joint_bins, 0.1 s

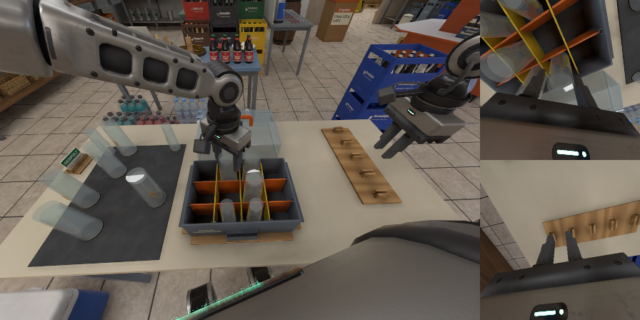R joints 80 109 -75 124 -84 92 -59, 256 -453 172, 1 0 -100, 96 -28 1, 22. L joints 113 -6 -118 87 118 -63 24, 385 -81 122, 0 1 -100, 83 55 1, 56. Torso joints 392. Base. Head -19 50. Camera 113 -25 460, 60 -20 -77, -32 -95 0

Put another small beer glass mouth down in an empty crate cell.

128 128 128 128 128 128 128 51 129 128 129 128 129 127 128 140 128 128 128 128 128 128
